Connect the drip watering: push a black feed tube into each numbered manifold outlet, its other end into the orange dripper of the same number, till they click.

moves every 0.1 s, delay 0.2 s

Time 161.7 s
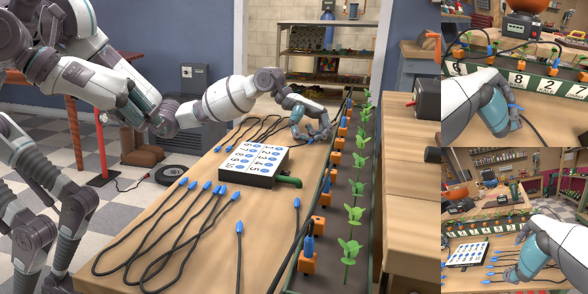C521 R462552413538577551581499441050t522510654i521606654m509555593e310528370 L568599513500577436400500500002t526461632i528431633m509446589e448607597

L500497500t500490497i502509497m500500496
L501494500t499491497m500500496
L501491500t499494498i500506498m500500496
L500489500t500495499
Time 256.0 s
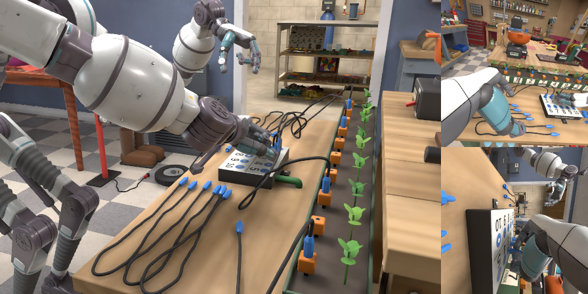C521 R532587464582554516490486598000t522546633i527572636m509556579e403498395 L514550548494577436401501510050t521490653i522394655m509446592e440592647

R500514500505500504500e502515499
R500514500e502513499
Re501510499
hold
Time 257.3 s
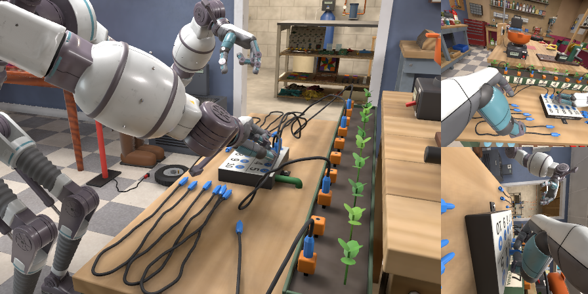C521 R531588464580557520491478597000t520545633i527573637m509556579e403501394 L515550548494577436401501510050t521490653i522394655m509446592e439592647

R483485492t503488502i499509499m500500507
R477480487501501501500t503488502i499510499m500500507e473488484
R473481480505505502500t502488501i499510499m500500506e463497477
R470487474510509504500t500489503i498510502m500499506
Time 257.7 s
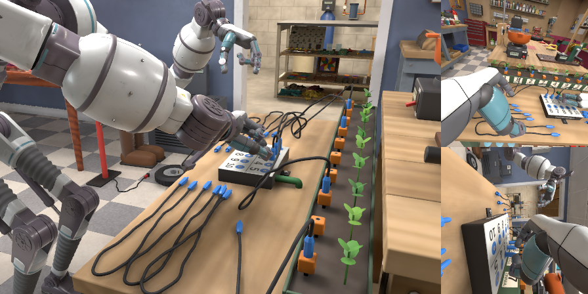C521 R526583462580557520491479597011t522537633i526581636m509556584e397498390 L515550548494577436401501510050t521490653i522394655m509446592e439592648

R472493472513511505500t497489509i497510509
R476498474514512505500t496490514i497507512
R480501476514512505500t499491514i498506515
R481502478513512505500t501493509i499505509m500500501
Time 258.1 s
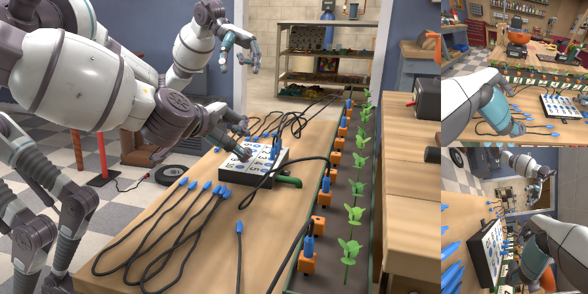C521 R514577452579559517504467594033t522522638i523595640m509555592e380500380 L515550548494577436401501511050t521490653i522394655m509446592e439592647

R482501479513513505500t502496504i500506505
R482501481513513505500t502499501 L500500500
R482502482514512505500t500498501
R483502484514512504500e466528492
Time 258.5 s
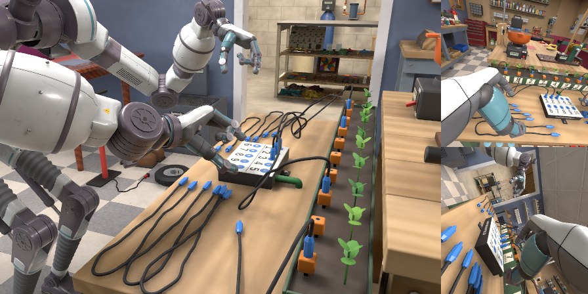C521 R506578443577562515525450583047t522511653i521604654m509555593e364509373 L515550548494576436401501510050t521490653i522394655m509446592e439592647

R486501486512512504500e468529494
R488501489511511504500e470532496
R490501491509508503500e475530498
R493501493506505502500e481522499
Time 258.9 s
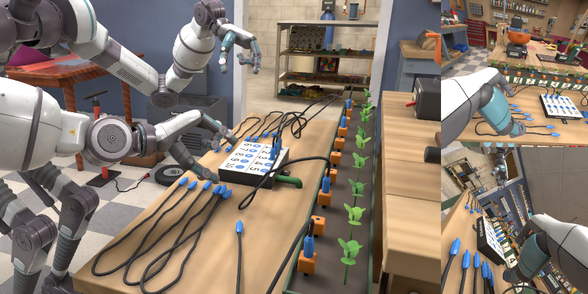C521 R498578436575565513543438566050t522510654i521606655m509555593e349521369 L515550548494577436401501510050t521490653i522394655m509446592e439592647

R496500496503503501500e488515500
R498500497502503500500e492514501
R498500498503503500500
R497501497503503501500
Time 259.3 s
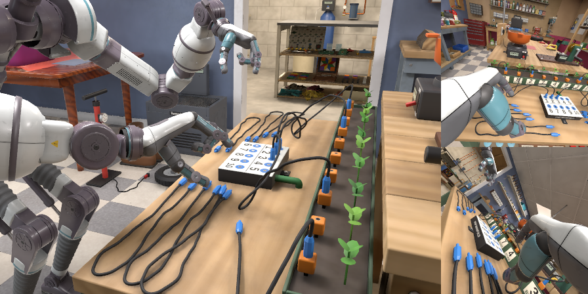C521 R495578433573567513551434555050t522509654i521606655m509555593e341531369 L515550548494577436401501510050t521490653i522394655m509446592e440592647

R497501497503502501500
R497501500503502501500e489525503
R497499500503502500500e488536507
R496502497503503501500e485541508
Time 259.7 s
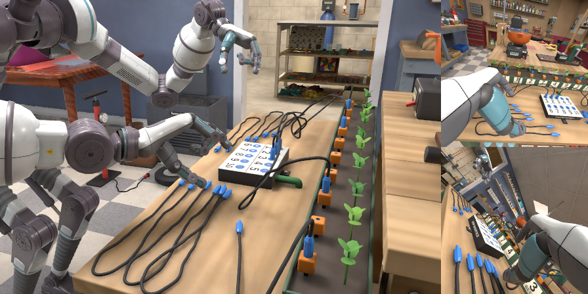C521 R494579432573567513554432551050t522509654i521606655m509555593e338536369 L515550548494577436401501510050t521490653i522394655m509446592e440592647

R495501494503504501500e486536509
R495500494504505502500
R495499494505505502500
R495500494506506502500
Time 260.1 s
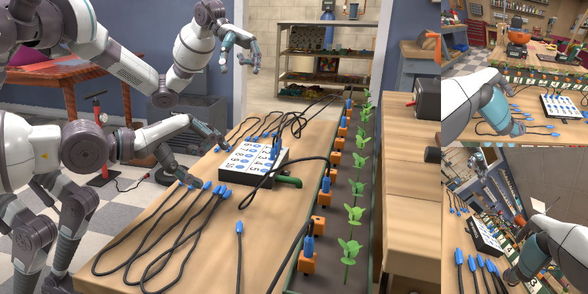C521 R492579431572568513557431545050t522509654i521606655m509555593e333551372 L515550548494577436401501510050t521490653i522394655m509446592e440592647

R495500495506506501500e489524509
R492501493508508503500e486524510
R489500491511510504500e484530514
R488500490513512505500e483538519
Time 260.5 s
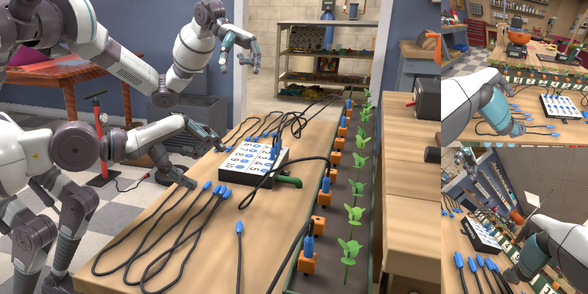C521 R490579429571569513562430534050t522509654i521606655m509555593e328562376 L515550548494577436401501510050t521490653i522394655m509446592e440592647

R488500489513513505500e485539522
R489499489513514505500e488537523
R489499489513514505500e491535522
R489498490513513505500e494532521
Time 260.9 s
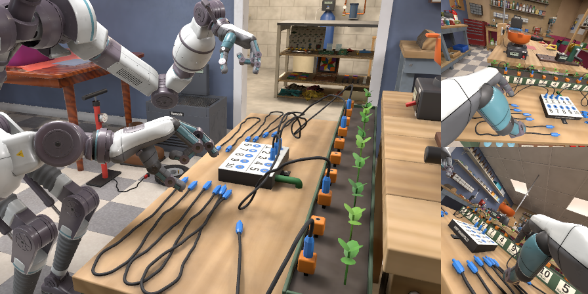C521 R485578424568572514571430511050t522509654i521606655m509555593e321576383 L515550548494577436401501510050t521490653i522394655m509446592e440592647

R490498490513513505500
R491497490512513505500
R491497490512513506500
R491497490513513506500
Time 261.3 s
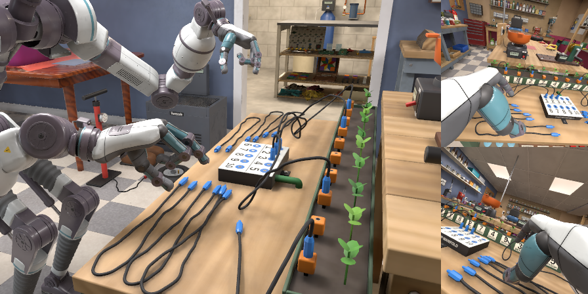C521 R480578419566574515575437482050t522509654i521606655m509555593e317589392 L515550548494577436401501510050t521490653i522394655m509446592e440592647

R492497490513513505500
R492498489513512505500
R492498489513512506500
R493498489513513506500
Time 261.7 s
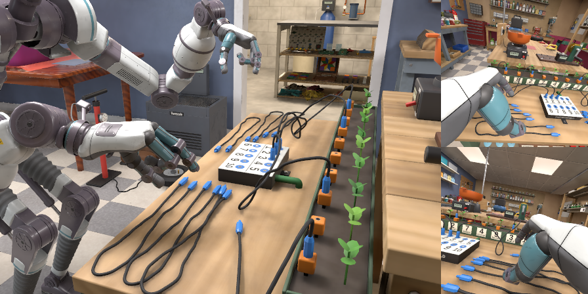C521 R476576414563576518574449456050t522509654i521606655m509555593e318597399 L515550548494577436401501510050t521490653i522394655m509446592e440592647

R493498488513513506500
R493500487513512506500
R493500485513512505500
R493501484512513505500
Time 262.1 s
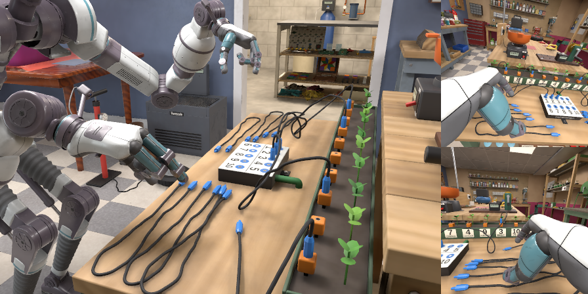C521 R472576409561577522567466434050t522509654i521606655m509555593e321602403 L515550548494577436401501510050t521490653i522394655m509446592e440592647

R493501483512513506500
R493502483513513506500
R493504481513513506500
R493505479513512506500
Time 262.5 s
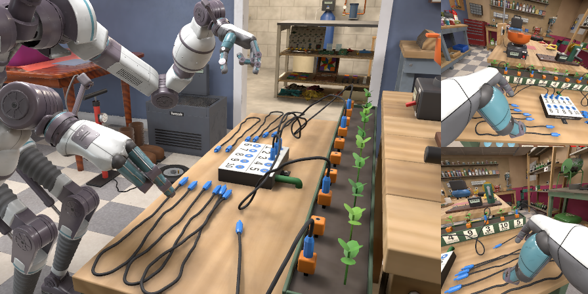C521 R469576402559576525555485418050t522509654i521606655m509555593e325605405 L515550548494577436401501510050t521490653i522394655m509446592e440592647

R492506477513512506500
R491510476513513506500e505498499
R491514475512513506500e503499500
R492519479509509504500
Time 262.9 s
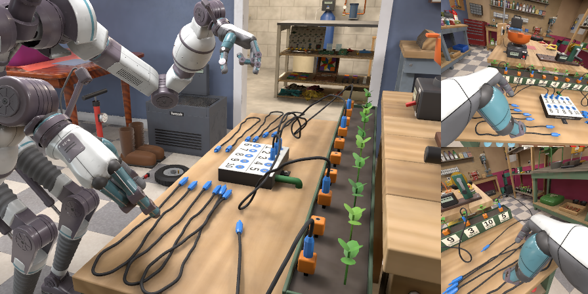C521 R465578393558575530539507408050t522509654i521606655m509555593e330605406 L515550548494577436401501510050t521490653i522394655m509446592e440592647

R494524486506506503500
R497517493
R499507498
hold
